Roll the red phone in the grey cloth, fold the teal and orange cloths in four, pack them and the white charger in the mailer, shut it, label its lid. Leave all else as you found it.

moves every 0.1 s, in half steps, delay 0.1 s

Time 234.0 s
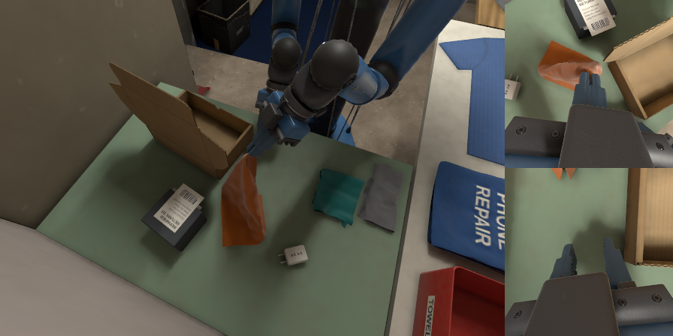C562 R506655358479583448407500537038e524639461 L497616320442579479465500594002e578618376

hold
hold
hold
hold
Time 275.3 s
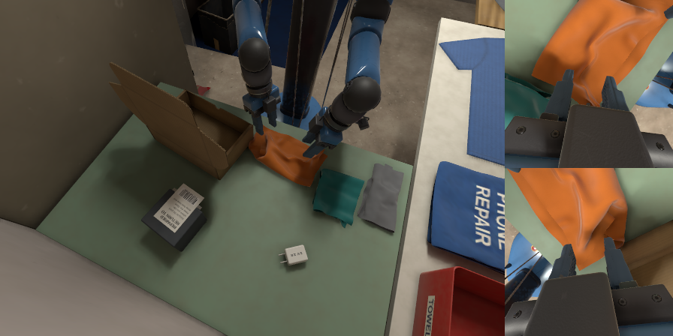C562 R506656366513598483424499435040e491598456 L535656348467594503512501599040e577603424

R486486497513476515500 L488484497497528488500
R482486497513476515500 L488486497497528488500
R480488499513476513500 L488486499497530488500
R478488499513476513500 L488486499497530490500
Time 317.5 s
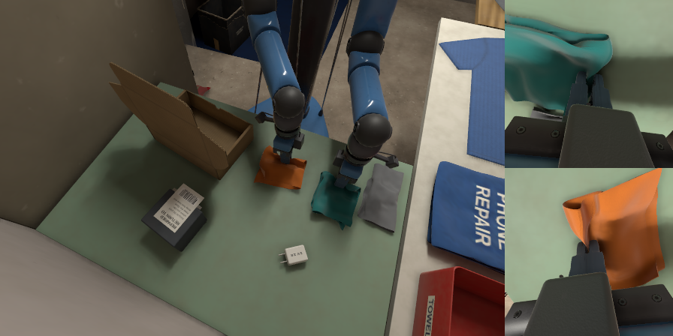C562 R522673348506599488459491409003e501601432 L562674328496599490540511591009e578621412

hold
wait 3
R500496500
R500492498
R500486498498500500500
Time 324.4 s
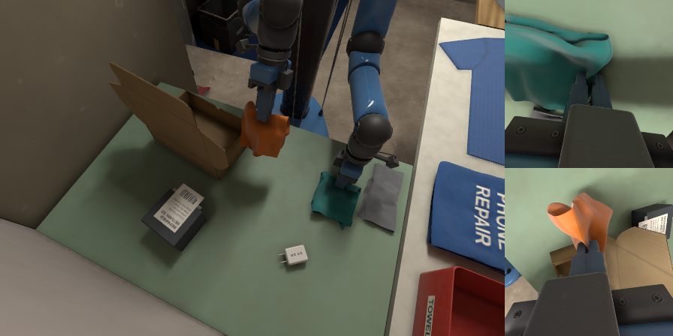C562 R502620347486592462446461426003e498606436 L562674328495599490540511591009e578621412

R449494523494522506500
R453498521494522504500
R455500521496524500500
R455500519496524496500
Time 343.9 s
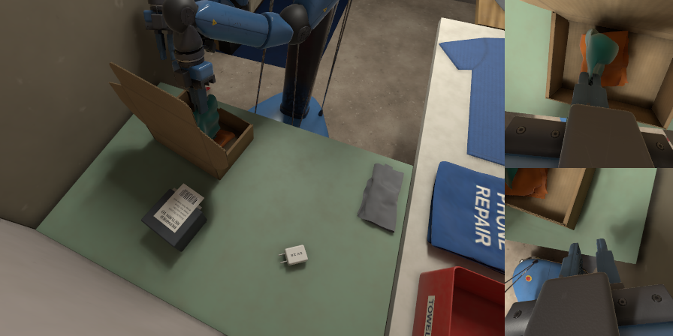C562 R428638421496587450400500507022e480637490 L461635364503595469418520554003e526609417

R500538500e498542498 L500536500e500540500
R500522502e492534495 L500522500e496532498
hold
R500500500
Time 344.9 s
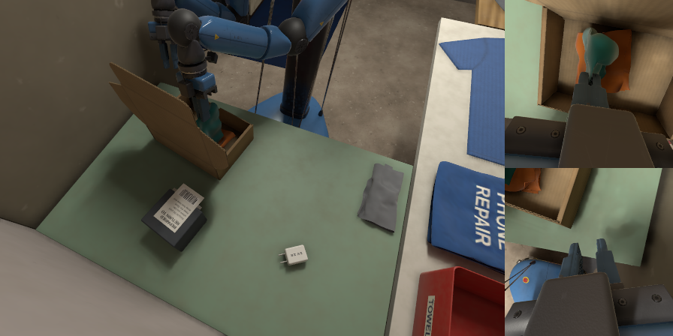C562 R428644421496587450400500507022e479643489 L461641364503595468418520554003e525615417

L491502509496496496500
L483504513496496494500
L479506515495494492500
L479506515495494492500
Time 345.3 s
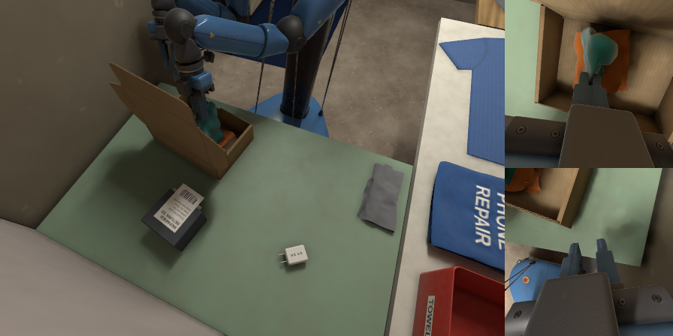C562 R428644421496587450400500507022e479643489 L459641366506594467418524552003e523614418

L479508515496494494500
L481510515496496494500
L481512515498498494500
L481514517498498496500
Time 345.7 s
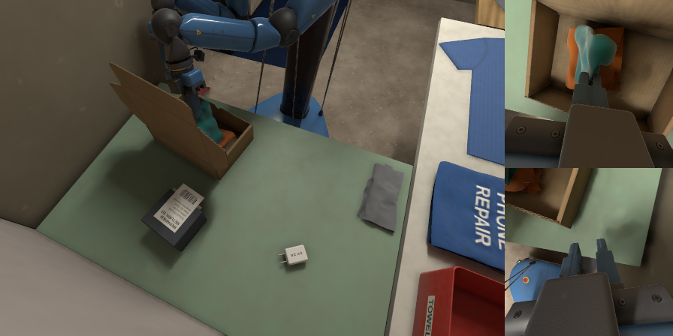C562 R428644421496587450400500507022e479643489 L455643369513592464417530548003e518610420

L481514515498498496500
L483518515498500494500
L483518515498500496500
L481516513
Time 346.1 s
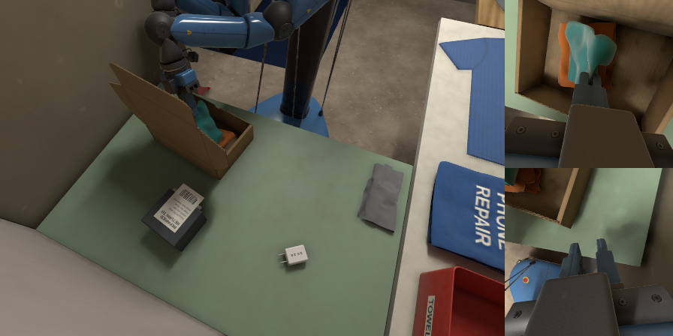C562 R428644421496587450400500507022e479643489 L450647373517591462418535546003e514605423

L481518513
L483520513
L483520513502500502500
L483520513
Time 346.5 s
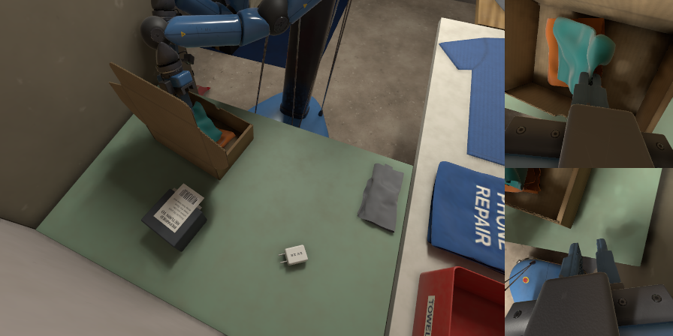C562 R428644421496587450400500507022e479643489 L446652375517591462418535546003e511602423

L483520511
L489518509
L492512506
hold
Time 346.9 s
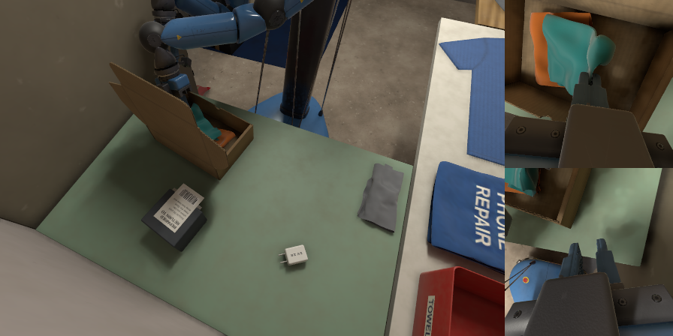C562 R428644421496587450400500507022e479643489 L443656378517591463418534546003e509598424

hold
L500500500
hold
hold
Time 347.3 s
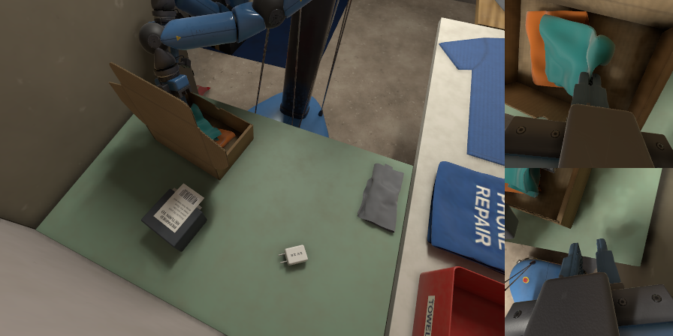C562 R428644421496587450400500507022e479643489 L442656378517591463418534546003e509598424

L496504502502502504500
L492512505504502506500
L490518507507502510500
L488522507509504513500
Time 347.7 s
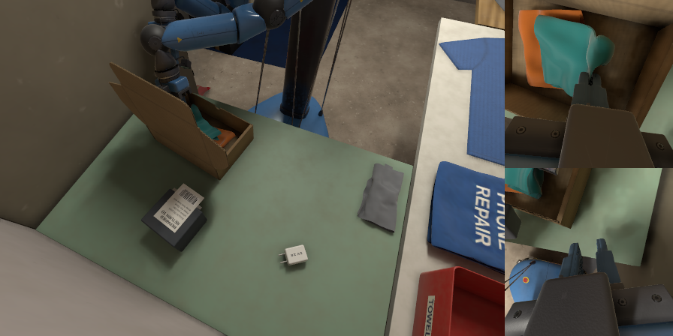C562 R428644421496587450400500507022e479643489 L441659379512593465417529548003e510599424

L490526507509504513500
L490524507509502511500
L490524505507502512500
L492524505507502512500
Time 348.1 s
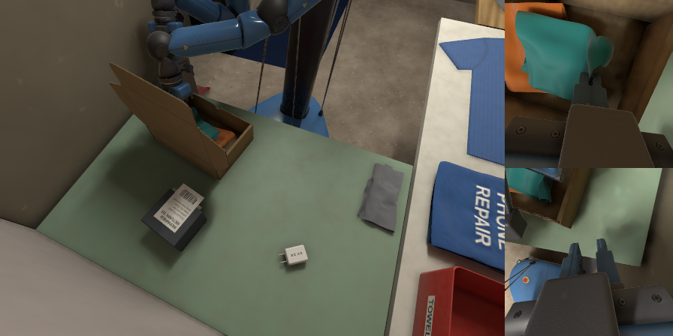C562 R428644421496587450400500507022e479643489 L439664380503596471416518552003e512603423

L494526504505502512500
L494524504505504512500
L496520504505502508500
L498512502502502506500
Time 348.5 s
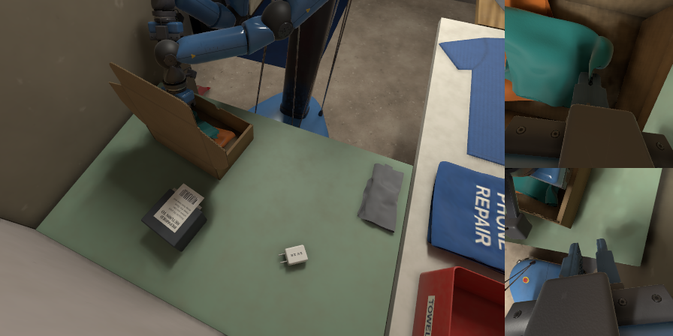C562 R428644421496587450400500507022e479643489 L437670381495597475416510554003e515607423

L498506502
hold
L500504500
hold
L500500500
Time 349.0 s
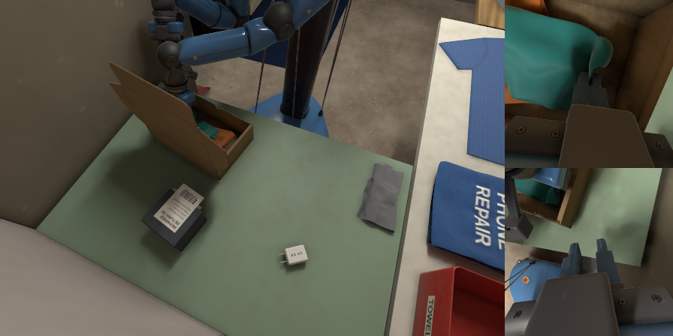C562 R428644421496587450400500507022e479643489 L437670381493597475417509555003e516608423

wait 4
L500500500
hold
hold
hold
L500500500500500500519
hold
hold
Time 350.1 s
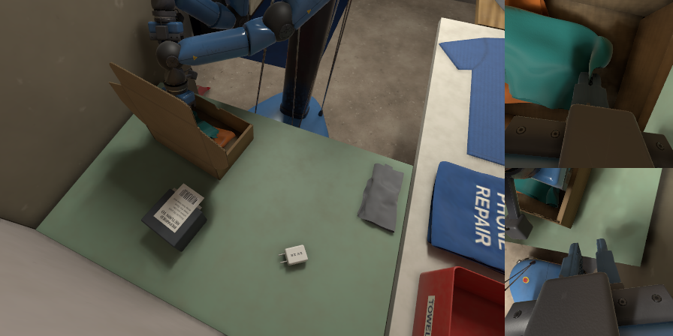C562 R428644421496587450400500507022e479643489 L437670381494597475417509555003e516608423

hold
hold
hold
hold
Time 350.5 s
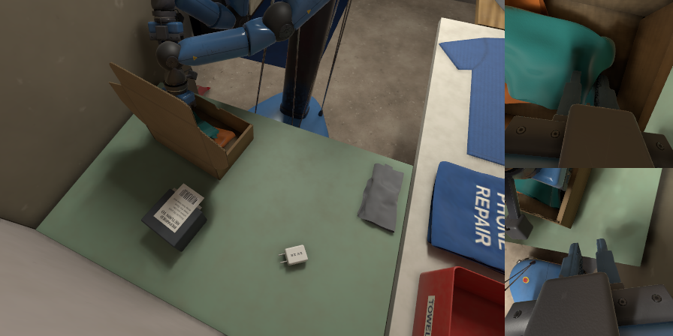C562 R428644421496587450400500507022e479643489 L437670381494597475417509555022e516608423

hold
L502498504
L502494506
L503484508
L503472508
L504464506500500502500
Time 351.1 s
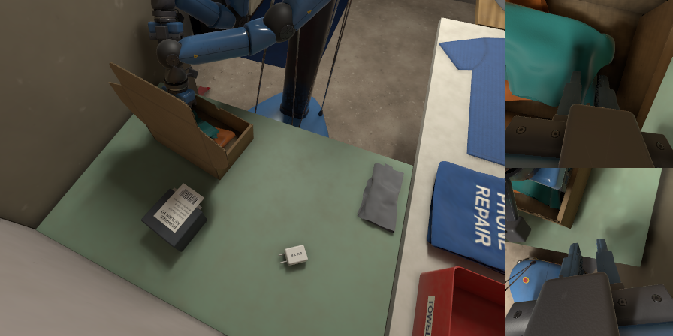C562 R428644421496587450400500507022e479643489 L437668382494597475417509555022e516609424

L508460499
L522454493
L533446486
L541444481500498500500
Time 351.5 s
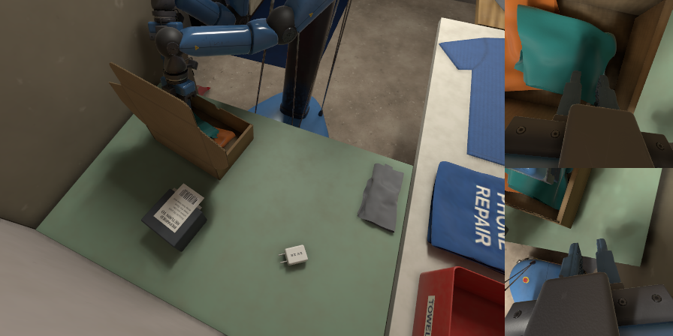C562 R428644421496587450400500507022e479643489 L441658382492597475417508555022e520613424

L545448479498498502500
L549450477494500504500
L555454476494500504500
L547464479496500504500
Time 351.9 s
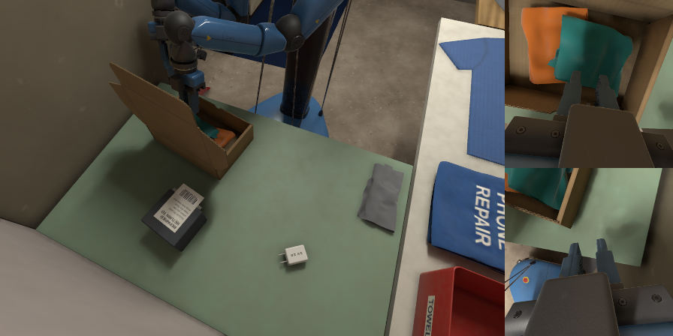C562 R428644421496587450400500507022e479643489 L449648378490596473416507554022e525617423

L533476484496500502500
L517488491498500500500
hold
hold
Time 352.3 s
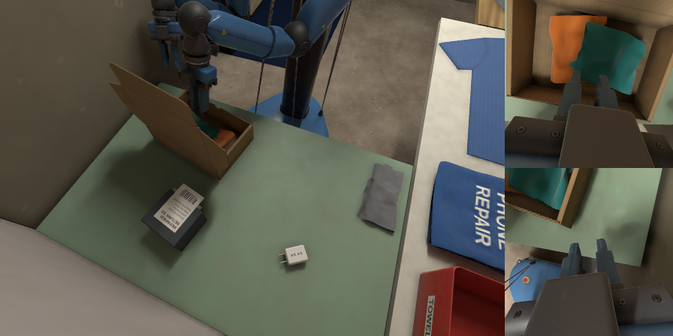C562 R428644421496587450400500507022e479643489 L457642374488595471416506554022e529621422

hold
L521500491498500502540
L547500479498500504540
L572500465498498504540
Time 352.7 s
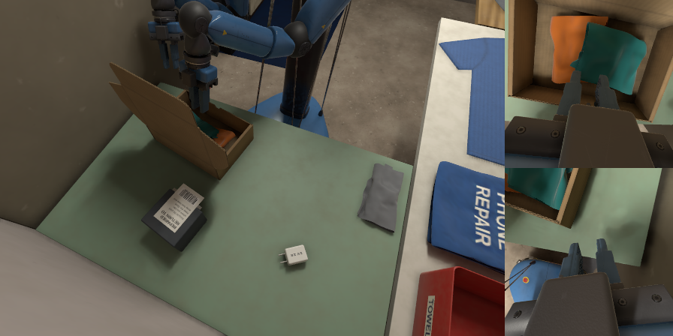C562 R428644421496587450400500507022e479643489 L460642373487595470416506554025e533623422

L586498458496498506540
L591500456496498506540
L591500456496500506533
L591500456494500506500
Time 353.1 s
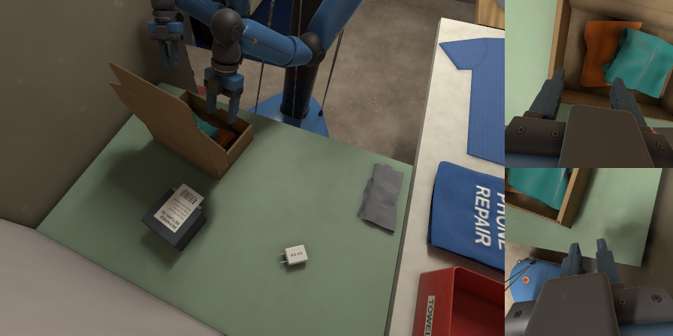C562 R428644421496587450400500507022e479643489 L479642364483593468415503553075e546631421

L591500454494498506500
L591500456496498506500
L594502458496498504500
L594502458498496502500
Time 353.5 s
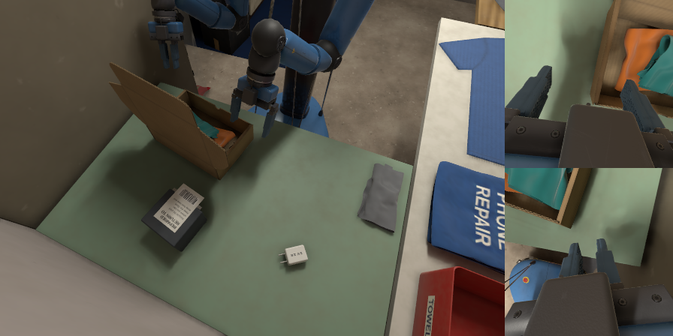C562 R428644421496587450400500507022e479643489 L499642354478591465415500553094e559636421

L594504458500494500500
L594506458500494498500
L595508458500494498500
L595510458502494500500
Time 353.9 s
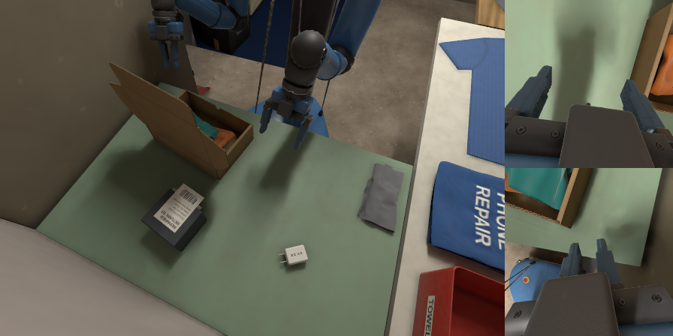C562 R428644421496587450400500507022e479643489 L517643346479591464413500550094e565637420

L594512458502494500500
L594512460500494498500
L594510460500494498500
L596510462502494498500
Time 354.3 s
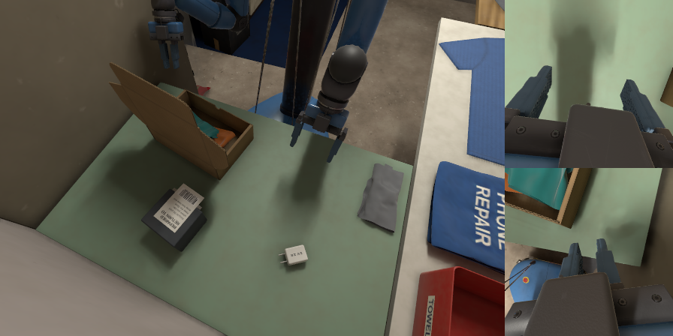C562 R428644421496587450400500507022e479643489 L541646336481591464411500546094e574638418

L596510464506496496500
L598512470508496495500
L601510474506494496500
L601512478506496496500
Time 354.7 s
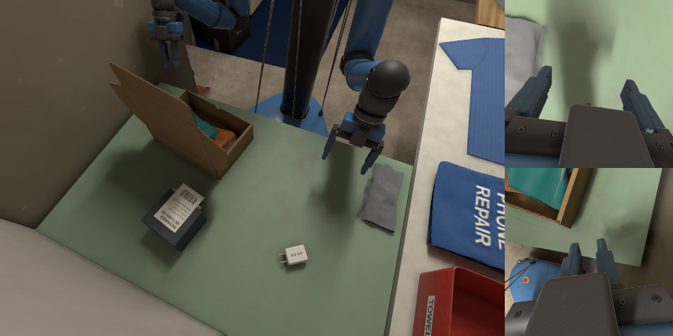C562 R428644421496587450400500507022e479643489 L562648328484593467410499543094e581637414

L599514480508496495500
L599518480512496493500
L595522482516496493500
L575522487514498493500
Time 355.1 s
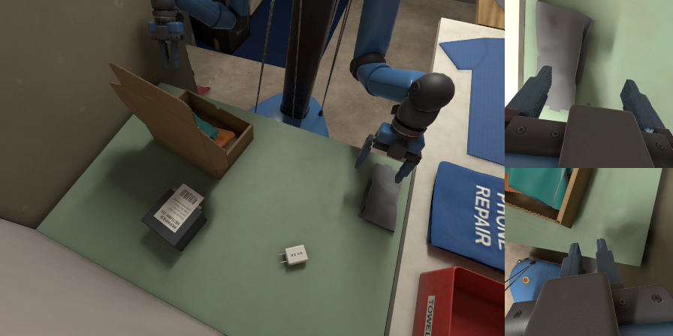C562 R428644421496587450400500507022e479643489 L584652324488596474409499541094e587634408

L552516493512500493500
L526508496
hold
hold
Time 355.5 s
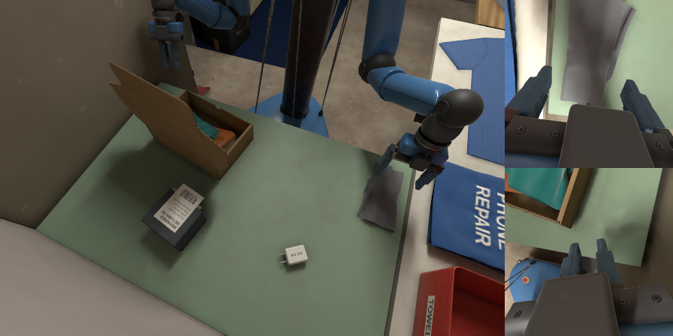C562 R428644421496587450400500507022e479643489 L594655322491598481409499540094e590633405

hold
L496516500508500495500
L494534498516500493500
L492544499519500491500
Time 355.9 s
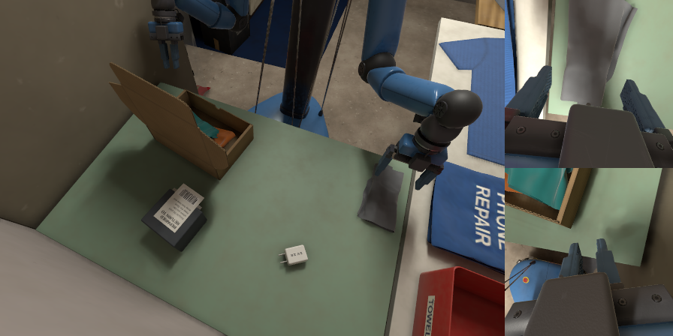C562 R428644421496587450400500507022e479643489 L593657322493599485409500540094e589632403

L494548500519498489500
L496546498514498493500
L498542498508500497500
L502536500504500498500
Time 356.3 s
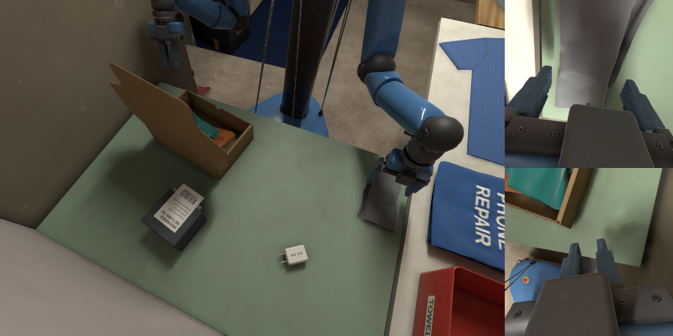C562 R428644421496587450400500507022e479643489 L592668322499600497408500540094e587630400

L502530500504500498500
L500522502
L498512500502500498500
hold
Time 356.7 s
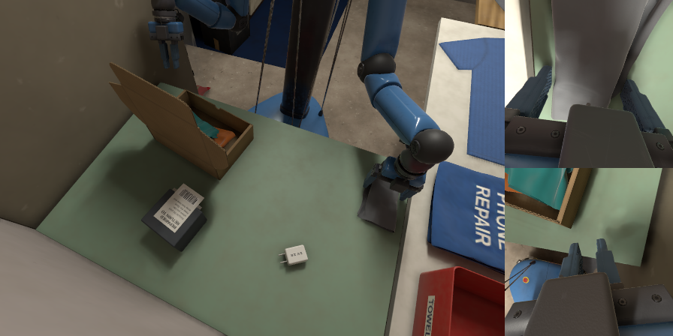C562 R428644421496587450400500507022e479643489 L592674322500600500408500540094e587630400

L500500500
hold
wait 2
L500500500
L500502500
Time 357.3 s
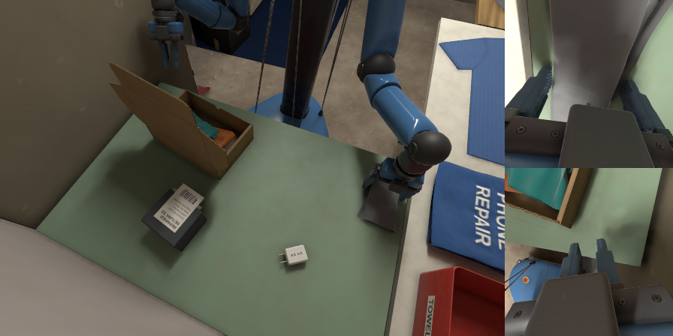C562 R428644421496587450400500507022e479643489 L592674322501600500408501540094e587630400

hold
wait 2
L502500500500500500460
L504500500500500500460
L504500498500500500460
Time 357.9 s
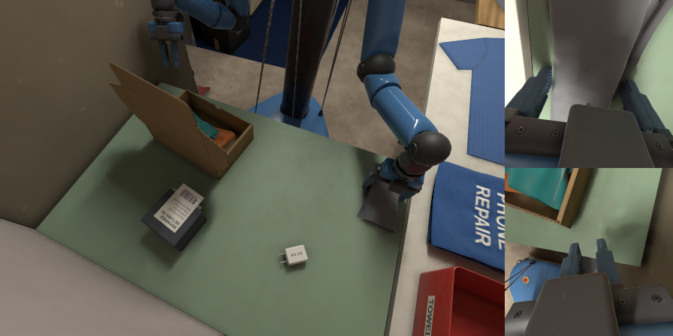C562 R428644421496587450400500507022e479643489 L592675322501600500408501540090e587630400

L504500498500500500460
L504500500500500500490
L502500500500500500490
L500500500500500500490
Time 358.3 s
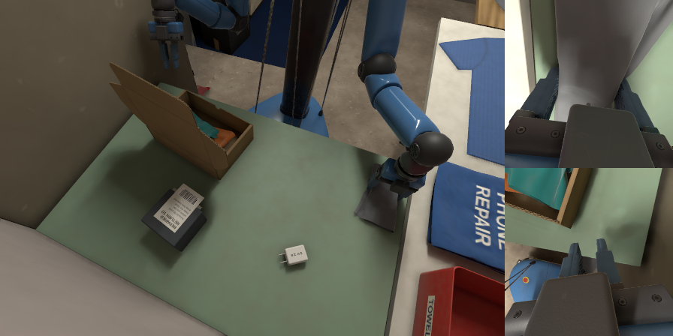C562 R428644421496587450400500507022e479643489 L593675322500600500408500540074e587630400

L500500500500500500490
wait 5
L500498500
L500496500
L500492500
L498486502
L496484502
L496482500
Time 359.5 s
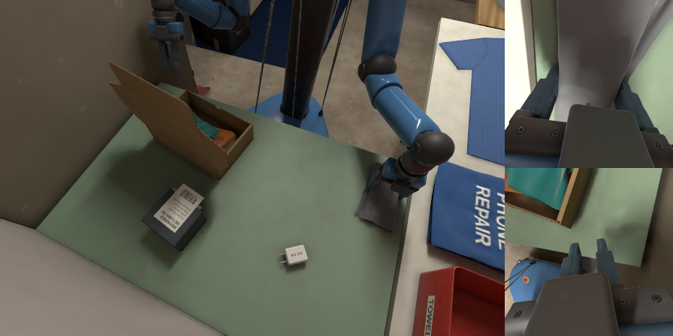C562 R428644421496587450400500507022e479643489 L593673322500600500408500540074e587630400

L496480500
L494478502
L492476503
L490474503
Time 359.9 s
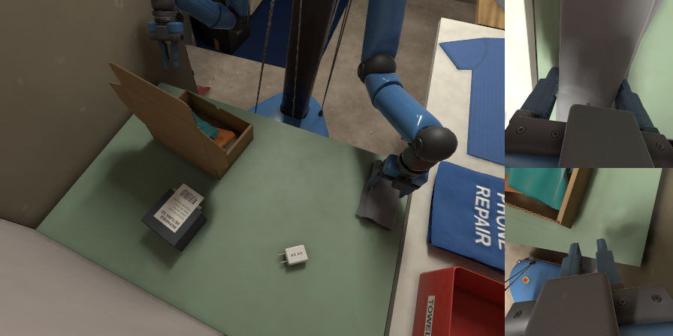C562 R428644421496587450400500507022e479643489 L592669322501600500408500540074e587630399

L492478503
L494484502
hold
L500496500
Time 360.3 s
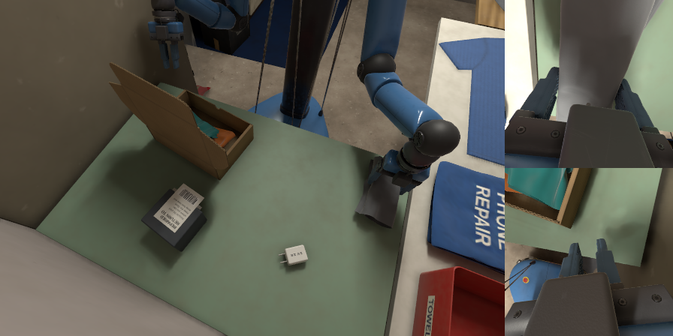C562 R428644421496587450400500507022e479643489 L590665322501600500408500540074e586629399

hold
hold
hold
L490494499496506500500
L478490497494512500500
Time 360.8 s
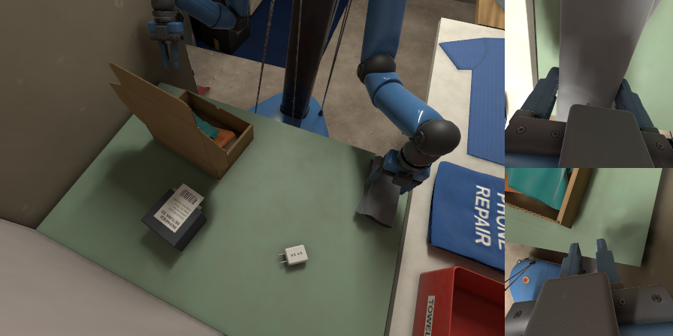C562 R428644421496587450400500507022e479643489 L590665322500600500408500540074e586629399

L466484496490518501500
L458482495488522501500
L454482495488522501500
L454482497488522501500
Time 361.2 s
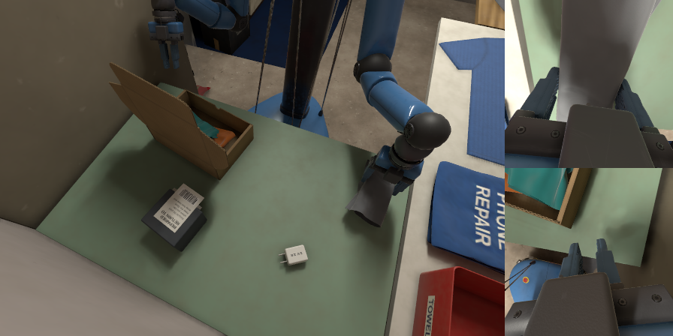C562 R428644421496587450400500507022e479643489 L582662321500600492415504553074e583631401

L454482499488524501500
L454484499490524503500
L454484499492524501500
L454486501494526498500
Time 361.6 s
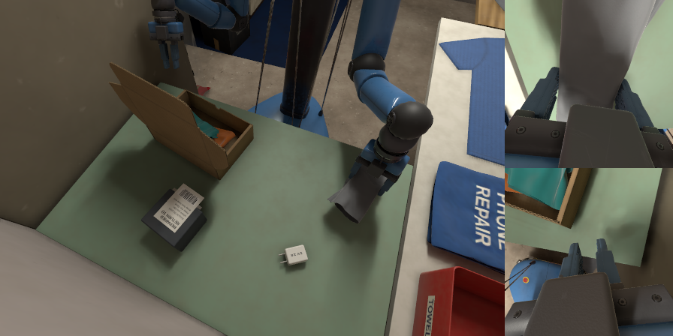C562 R428644421496587450400500507022e479643489 L572658321497599485426508567074e579632403

L454486503496526498500
L452488503498526498500
L452486501496526498500
L452486503496526498500
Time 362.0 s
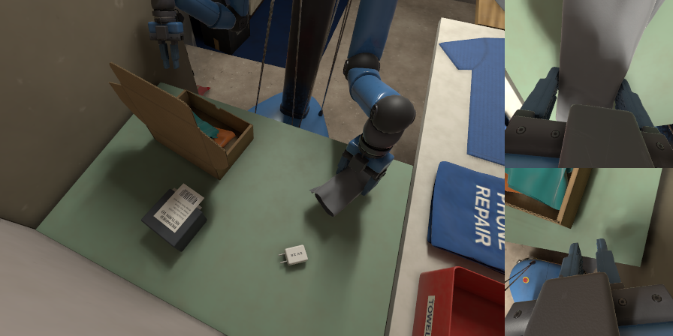C562 R428644421496587450400500507022e479643489 L561656321495598482441511580074e576631403

L452488505496526498500
L452488505496526498500
L454488507496524498500
L452488509496524498500
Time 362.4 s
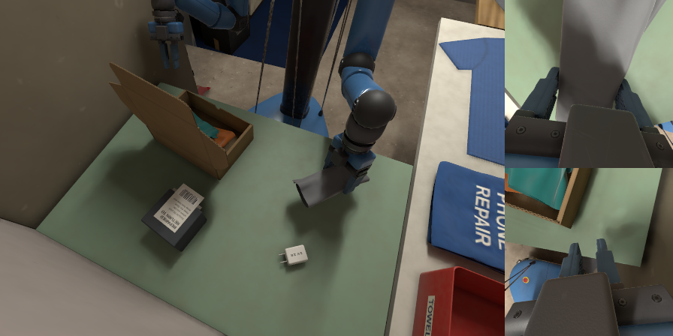C562 R428644421496587450400500507022e479643489 L551653322493598480458515590074e572631403

L453488511496526498500
L453488515496526498500
L453490519498526498500
L453490521498526496500
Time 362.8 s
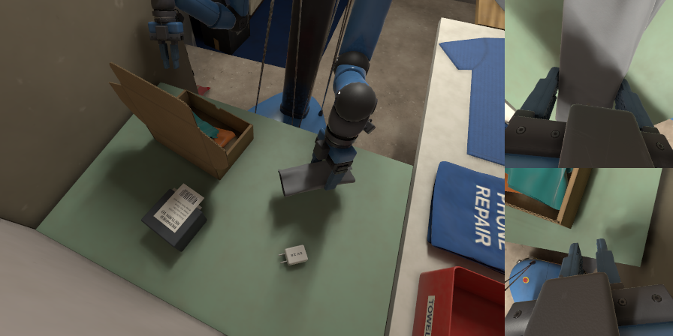C562 R428644421496587450400500507022e479643489 L541651324491597479474518595074e569631404

L453488521498526496500
L451486523498526498500
L450486527498526498500
L450488529498524498500
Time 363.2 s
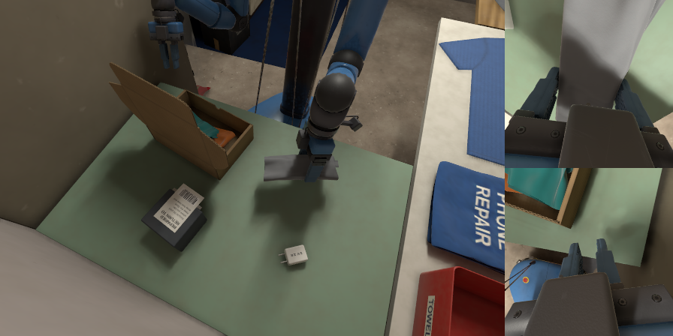C562 R428644421496587450400500507022e479643489 L529649329489597479497520598074e564631405

L450488529500524498500
L450488527500526498500
L450490527498526498500
L450490529498526498500
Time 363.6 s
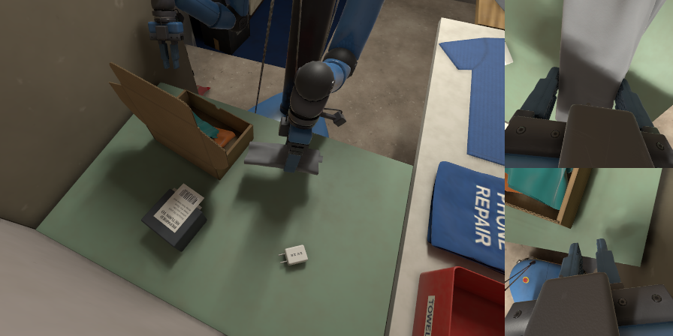C562 R428644421496587450400500507022e479643489 L520647335488597481513521597074e560630406

L450492529498524498500
L450494529498524498500
L450496529500520498500
L448498529502512498500
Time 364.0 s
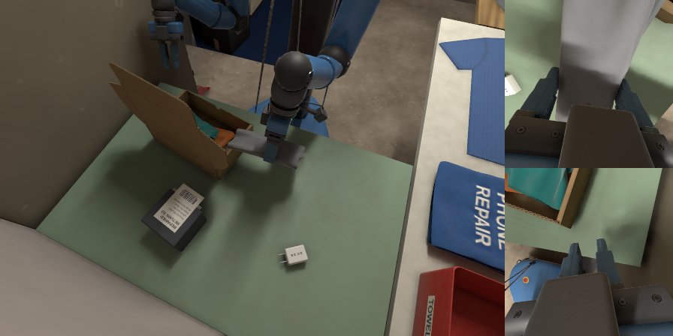C562 R428644421496587450400500507022e479643489 L507645342486597482534522591074e555629408

L446498530504508498500
L444498532504508498500
L444498534502508498500
L442500534502506498500
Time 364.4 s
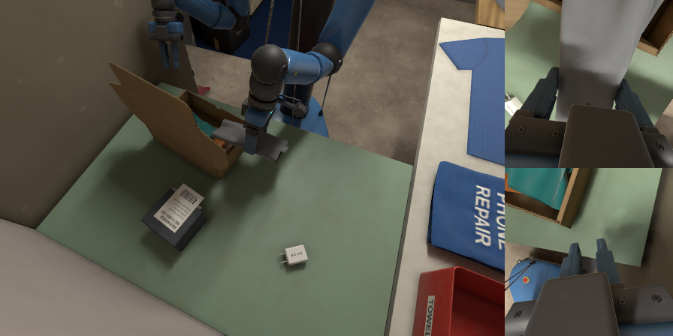C562 R428644421496587450400500507022e479643489 L495645348487598485541519589074e548627409

L442500534504506498500
L442498532504506498500
L442498532502506498500
L444498532502508498500
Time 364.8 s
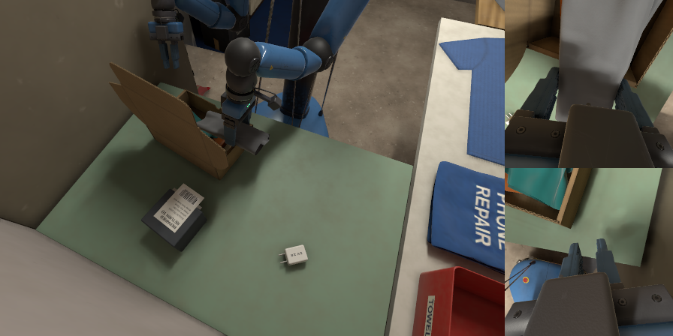C562 R428644421496587450400500507022e479643489 L482646356489599488545516588074e541624411

L448498531502508498500
L450498529504506500500
L454500527504506500500
L455498525502508498500
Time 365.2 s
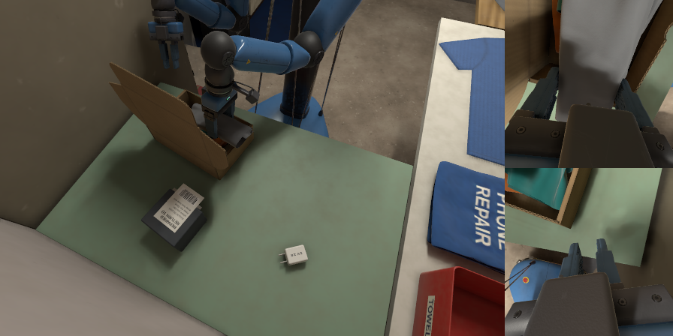C562 R428644421496587450400500507022e479643489 L470646362490599491550513586074e534620412

L461500523502508498500
L467500520504506498500
L473502516504504496500
L477504514504504496500
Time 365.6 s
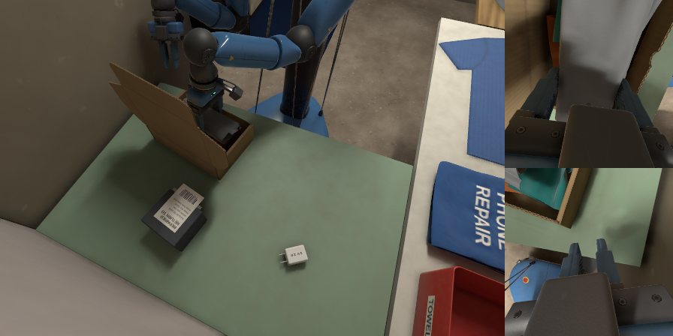C562 R428644421496587450400500507022e479643489 L462646367492599493555510583074e529616412

L483516511504502496500
L485526511506500494500
L489536509506500494500
L491540509506500494500
